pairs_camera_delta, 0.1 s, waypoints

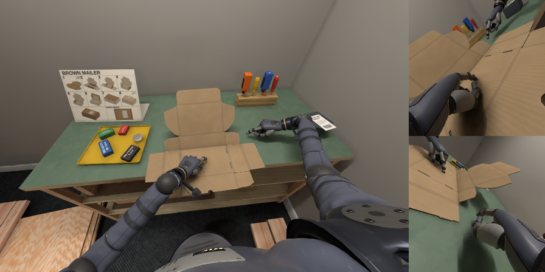R 307 2 781, -33 55 77, -90 -43 -9, 0, tips 33 80 94, 29 113 120, 6 39 69, -10 37 62, -23 37 58. L -34 163 667, 16 42 89, -45 84 -31, 0, tips 33 -78 95, 29 -111 121, 6 -40 64, -10 -38 59, -22 -38 55. Base. Head -13 49. Camera 1475, 0 -66 -75

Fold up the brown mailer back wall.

R: position x=-18 y=+7 z=+8 rotation rx=+1.2 ry=-3.6 rz=+3.1 thumb thumb_x=+0 thumb_y=-2 thumb_z=+1 index index_x=+0 index_y=-2 index_z=+1 middle middle_x=+0 middle_y=+1 middle_z=-5 ring ring_x=+0 ring_y=+1 ring_z=-4 little little_x=+2 little_y=+0 little_z=-3 | L: position x=-2 y=+16 z=+9 rotation rx=-3.2 ry=-1.6 rz=+2.0 thumb thumb_x=+0 thumb_y=+0 thumb_z=+0 index index_x=-2 index_y=+32 index_z=+5 middle middle_x=+0 middle_y=+0 middle_z=+0 ring ring_x=+0 ring_y=+0 ring_z=+0 little little_x=+0 little_y=+0 little_z=+0 | base forward=+0 left=+0 turn_left=+0.1 | head pan=+0.7 tilt=+0.0
